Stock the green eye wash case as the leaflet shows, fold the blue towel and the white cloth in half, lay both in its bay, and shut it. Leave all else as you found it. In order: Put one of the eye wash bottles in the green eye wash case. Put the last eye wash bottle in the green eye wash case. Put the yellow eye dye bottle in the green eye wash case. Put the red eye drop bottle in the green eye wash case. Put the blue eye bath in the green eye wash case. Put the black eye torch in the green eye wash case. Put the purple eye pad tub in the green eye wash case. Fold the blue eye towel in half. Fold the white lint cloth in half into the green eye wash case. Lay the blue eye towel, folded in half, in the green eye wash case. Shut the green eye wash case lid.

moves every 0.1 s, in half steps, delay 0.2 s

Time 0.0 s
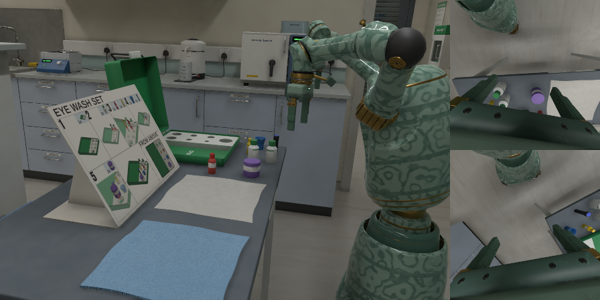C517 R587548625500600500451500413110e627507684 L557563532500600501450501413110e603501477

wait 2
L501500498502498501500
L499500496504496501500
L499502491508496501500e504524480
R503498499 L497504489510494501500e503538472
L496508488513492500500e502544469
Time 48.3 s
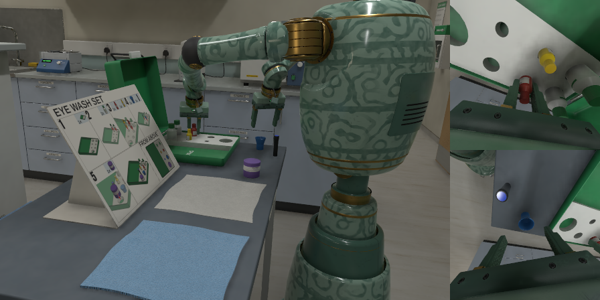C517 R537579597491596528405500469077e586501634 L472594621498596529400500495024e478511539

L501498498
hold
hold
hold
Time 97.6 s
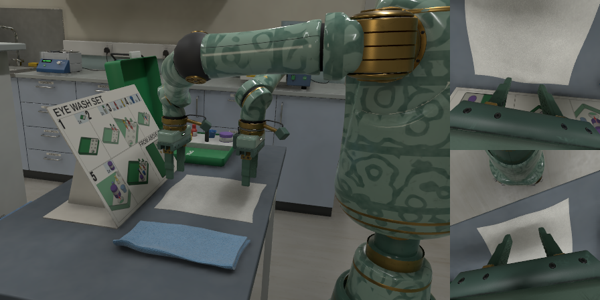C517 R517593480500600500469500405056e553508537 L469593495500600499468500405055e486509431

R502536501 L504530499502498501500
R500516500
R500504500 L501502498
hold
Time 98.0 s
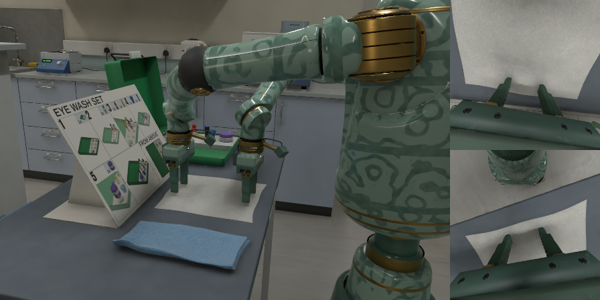C517 R518601480500600500470500405056e553514535 L470601495500600500470500405055e488514432

hold
L500500500
R501502498 L500502500
R501504498 L502506501
R502506501 L502506501
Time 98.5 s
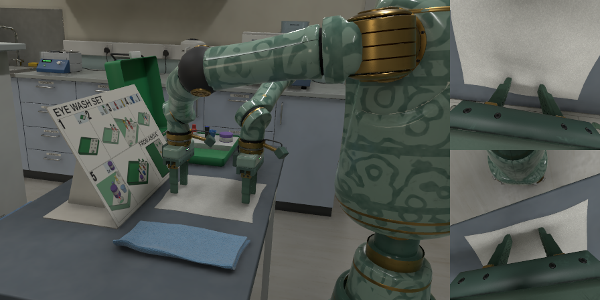C517 R518602480500600500470500405056e553514535 L470601495500600500470500405055e488514432

R502506501 L501506498
R500506500 L501506498
R501506498500500500497 L501508498
hold
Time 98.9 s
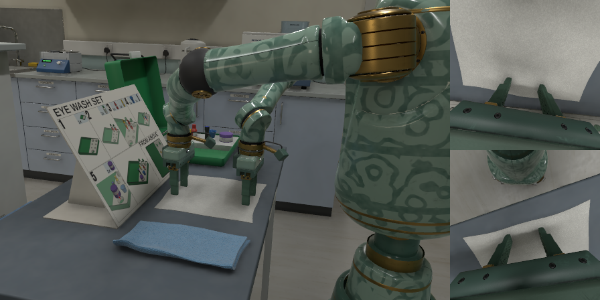C517 R518603480500600500470500405056e553515535 L471602495500600500470500405055e488515433

hold
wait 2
R503506499500500500492 L501508498498500499490
hold
R503504499500500500490 L501506498500500500490
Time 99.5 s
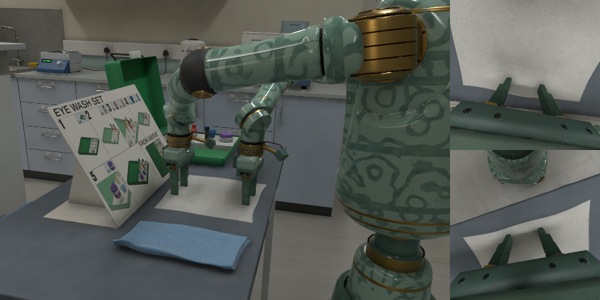C517 R518603480500600500470500405046e553515535 L471602495500600500470500405046e488515433

hold
R500506500498500499490 L499506497498500499490
R502506501 L501506496
R502506501500500500490 L501506498501500498490
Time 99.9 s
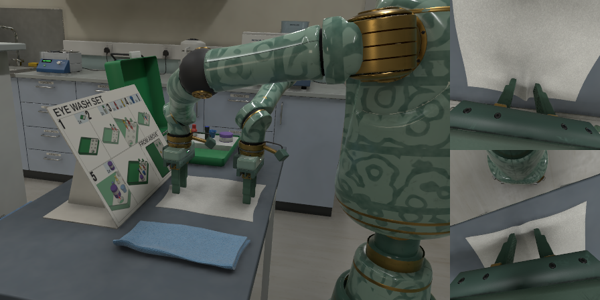C517 R518603480500600500470500405028e553515535 L471602495500600500470500405028e488515433

R500506500
R499506497500500500491 L499508497500500500491
R501504498 L501508498
R501506498500500500495 L501506498498500499494
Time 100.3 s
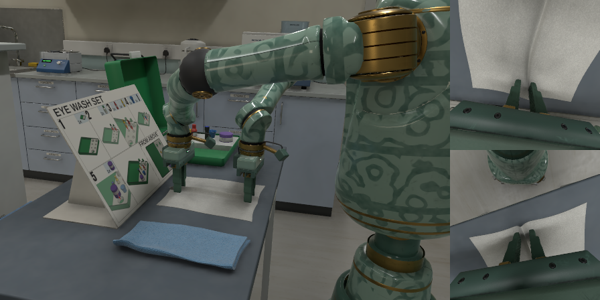C517 R518603480500600500469500405011e553515535 L471602495500600501470501405011e488515432

R501506498500500500495 L501506498498500499494
hold
hold
hold
L500508500
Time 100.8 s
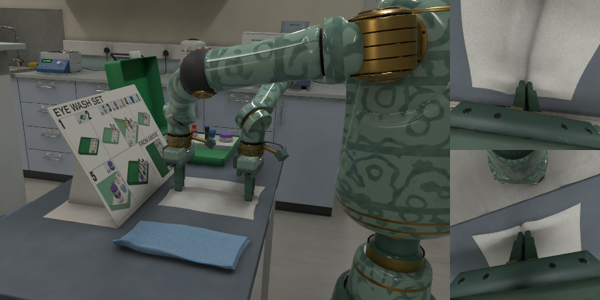C517 R518603480500600500469500405003e553515535 L471602495500600500470500405003e488515433

R500506500
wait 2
R500488500 L500492500
R500468500498500499500 L500470500501502498500
R498436499 L497436501
R501410498 L500410500
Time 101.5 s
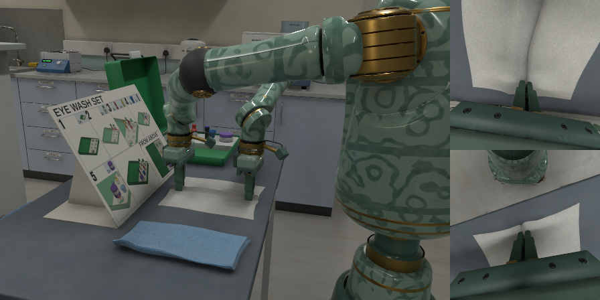C517 R518600481500600500469500405003e553513536 L470599495500600500470500405003e487513432

R503394499 L500394500
R502392501 L500390500
R500388500 L498386499e494428487
R498390499500496500500 L497388495501496498500e497426484
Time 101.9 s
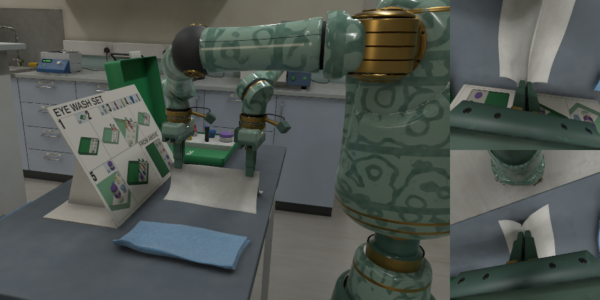C517 R518579481500600499469499405003e553499539 L470579495500600500469500405003e484501428

R492406497500484500500 L486404472501484498500e494436466
R485428495499472497500 L472426451498472499500e492452453
R483460494499472497500 L471458448498472499500
R488486498500480500500 L479484461498480499500
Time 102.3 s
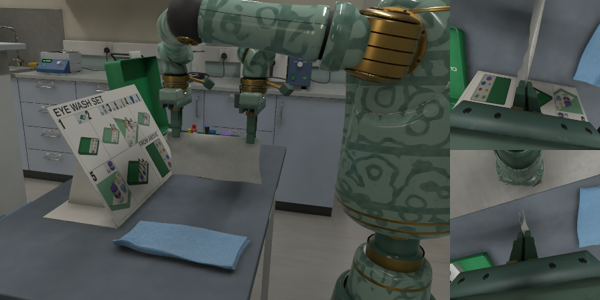C517 R516559480500600499480499402003e555486540 L467559490500600500480501402003e483487421

R494498500500490500500 L490496480500488500500
R500500500500496500500
hold
hold
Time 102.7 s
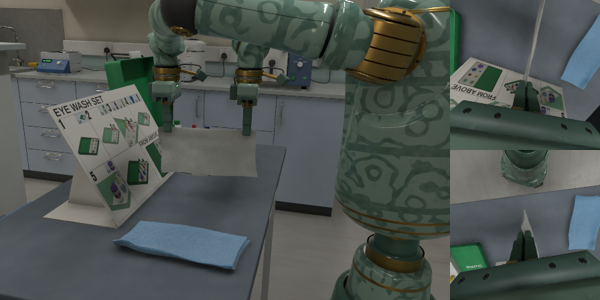C517 R514558480500600499490499401003e554485539 L465557485501600501490501401003e482486416

hold
hold
hold
B502499499
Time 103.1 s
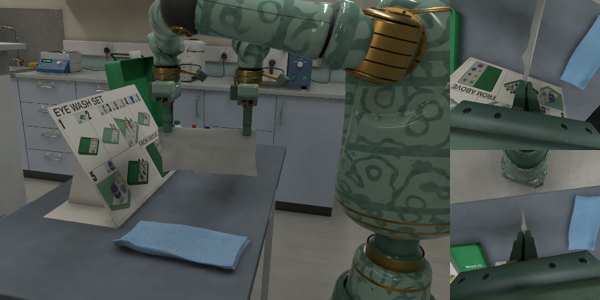C517 R514558480500600499489499401003e554484539 L465557485501600501490501401003e482486416

B505496497
B508493495
B510490493
B513488491
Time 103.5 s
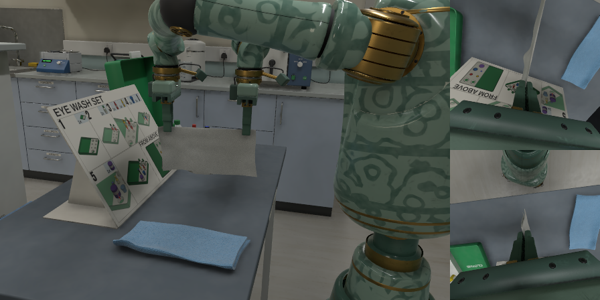C517 R513558483500600499489499401003e554485541 L464557488501600501489501401003e482486419

B515486490
B518484488
B520483487
B522481486
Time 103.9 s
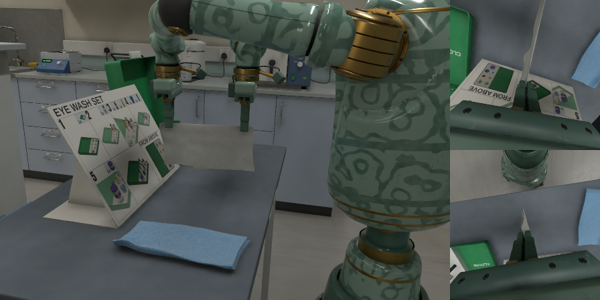C517 R513558493500600499486499401003e555485551 L463557500501600501486501401003e479486431

L500500500 B523479485
B524478484
B524478484
B525477483
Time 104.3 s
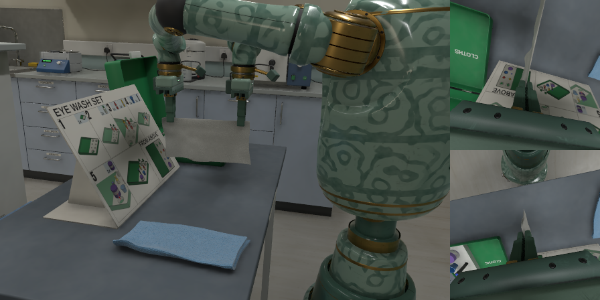C517 R511558510500600499481499402003e556485565 L463557519501600500482501402003e475486449

B525477483
B525477483
B525478484
B524479485
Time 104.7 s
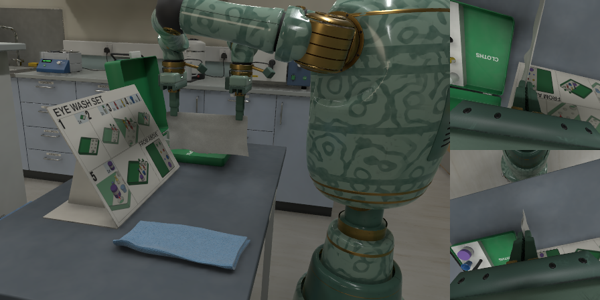C517 R511558528500600499477499403003e559485581 L463557540501600500477501403003e471486469

B522480485
B520482486
B518484488
B517485489
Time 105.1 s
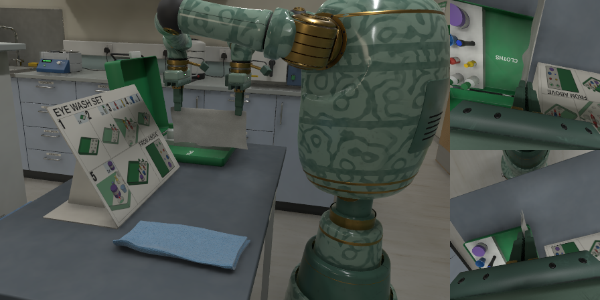C517 R511558545500600499472499404003e561485595 L464557558501600500472500404003e469486487

B514487490
B512489492
B509492494
B506495496
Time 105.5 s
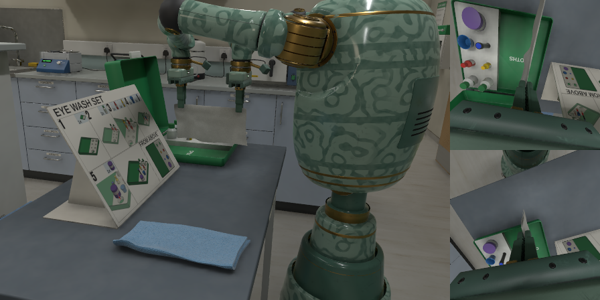C517 R512558556500600499470499405003e564485605 L465557570501600500470500405003e468486499

B503497498
hold
hold
hold
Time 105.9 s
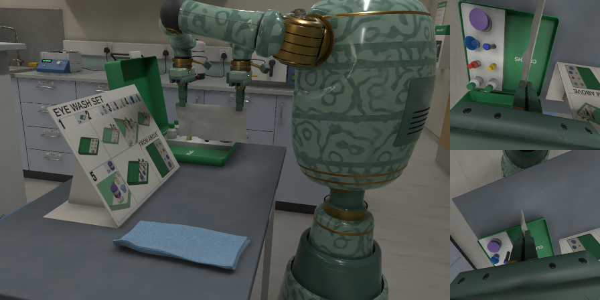C517 R512558558500600499469499405003e564485607 L465557573501600500469501405003e468486503

hold
hold
hold
hold
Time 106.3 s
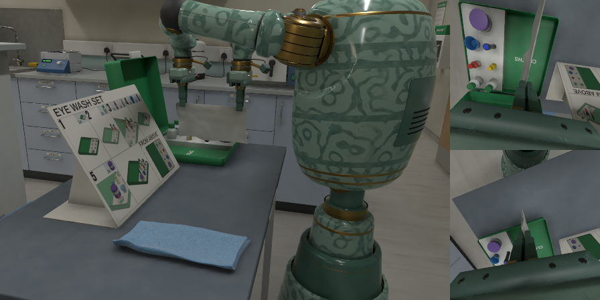C517 R512558558500600499469499405003e564485607 L465557573501600500469501405003e468486502

hold
hold
hold
hold
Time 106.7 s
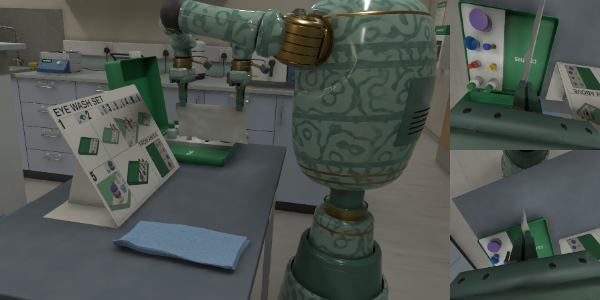C517 R512558558500600499469499405003e564485607 L465557573501600500469501405003e468486502

hold
hold
R496498513501498503500 L494498511501498503500
R488498530503498505500 L485498525502498507500
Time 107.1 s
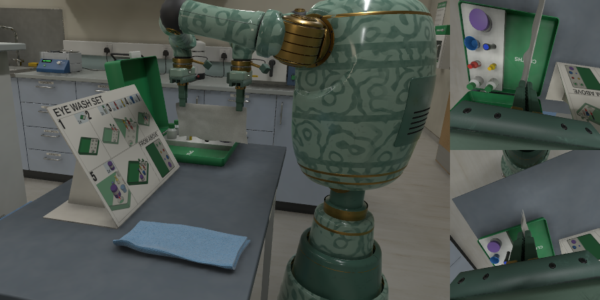C517 R512558558500600499469499405003e564485607 L465557573501600500469501405003e468486502

R475498555503496509500 L474498546503496511500
R467498575504494514500 L464498564504494514500
R461496592505492516500 L456496576504492518500
R458500596507492517500 L453500579504492518500
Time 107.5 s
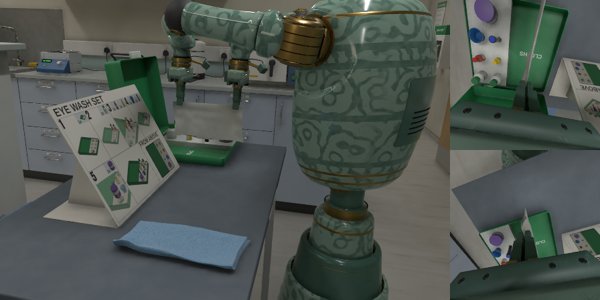C517 R507557569493600501472499404003e567484611 L460557582494600502472500404003e472488511

R462522584505492516500 L456520570504492518500
R468548563504494514500 L462548551503494516500
R479572525 L475572517503496511500
R487582487 L486582485
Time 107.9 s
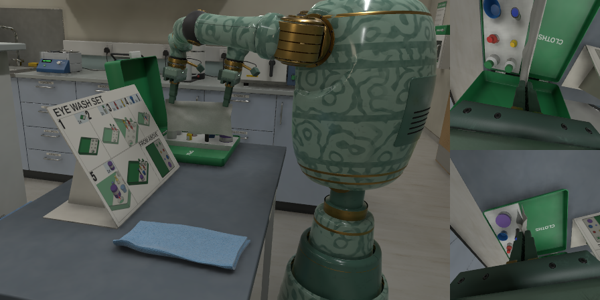C517 R499562586482598503477499403003e571488616 L451562596483598503477499403003e483496526

R489578456 L489578458
R489570444502500501500 L487568445e461512453
R489564439 L486564441e463508452
R489564439 L486562441
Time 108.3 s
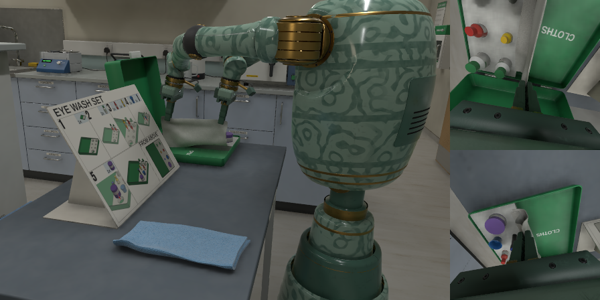C517 R496578580481598504477500403003e566498611 L448578590481598504478500402003e478503521

R489564439 L488562441
R489562437 L488560441
R489552437 L488548441
R490540442 L489536446
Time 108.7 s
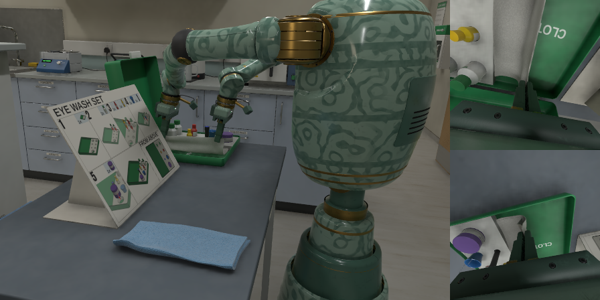C517 R494592568481598504477500403003e560508602 L445592578481598504478500402003e472507512

R491524451 L490524454
R493514464499500502513 L494514466500500500513
R497504478 L496502482
R499498489500500500521 L499498491500500500513
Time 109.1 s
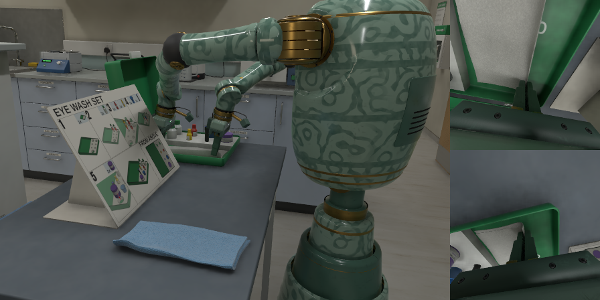C517 R492598558481598504477500403007e556513594 L443597568481598505478500402016e468508504

R501494492 L499494496
R500492494500500500504 L500492494500500500504
R498484493 L498484493
R500474494e501490504 L499474496
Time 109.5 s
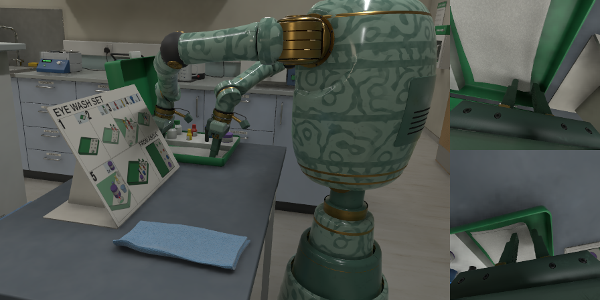C517 R491597556481598504477500403032e555512593 L443597567481598505478500402032e468507502

R499456496 L501456498
R501442498500500500504 L501440498500500500504e493456489
R501434498 L501434498
R501438498 L502438501
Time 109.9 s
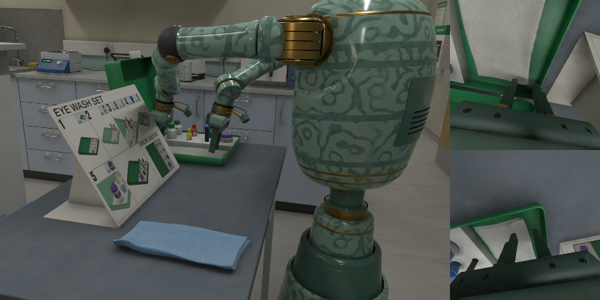C517 R491589555481598504477500403036e555508594 L443588566481598505478500402036e466501500

R501462498 L502462501
hold
hold
hold
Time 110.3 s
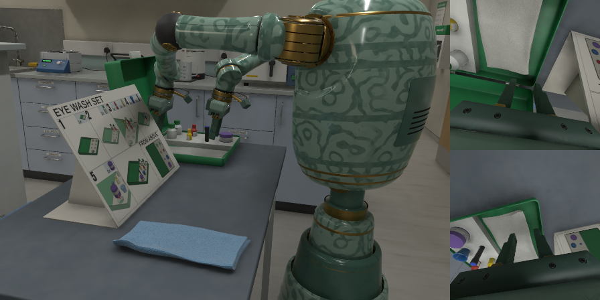C517 R491580555481598504477500403036e555502596 L443580566481598505478500402036e466496499

R514500503501506498500 L514492509501508498500
R530502506501514496504 L531484521501514496503
R550502508502524494500 L551472538501524492500
R569504508501534490508 L568464550502534488504
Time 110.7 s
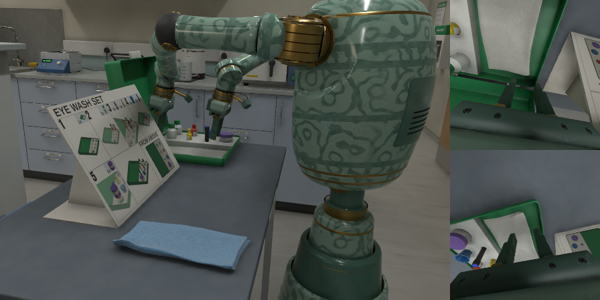C517 R494581556482598506473501404036e556501597 L445579568483598506473501404038e466495499

R579506509499540489500 L582458559503540486500
R577506509499540489500 L587458561501540484503
R561504508501530490500 L584458559499538485500
R540504505501520492500 L575462554498536487500
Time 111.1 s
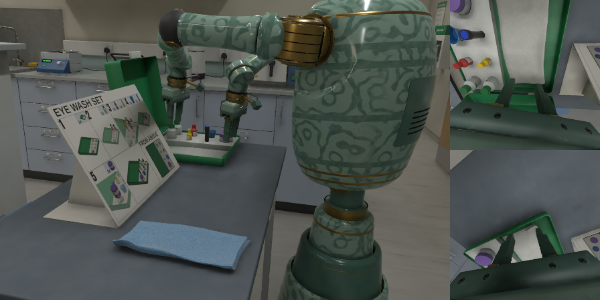C517 R509582558491599509449503414044e559500603 L461571579494599510449506414045e468494505

R521502501499510496500 L558470540499528489500
L540480526499518491500
L521490513499510496500
hold
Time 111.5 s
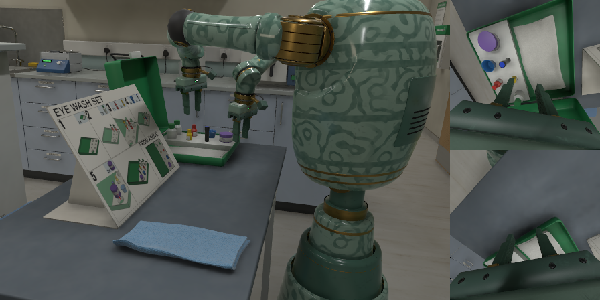C517 R514582558495599510441505419044e560500604 L474564588504600509433509427045e472493513

hold
hold
B499501501
L501498498 B497504504
B495509509
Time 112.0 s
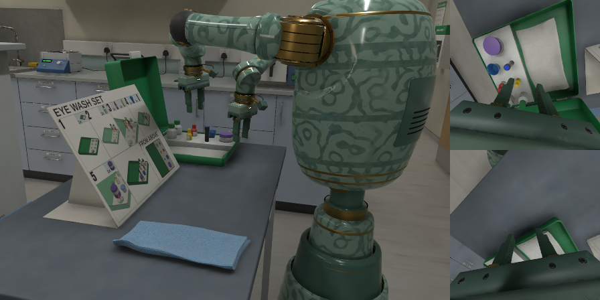C517 R514582558495599510441505419044e560500604 L475564589505600509431509428045e473494513

B492515514
B488520518
B485524522
B483528527
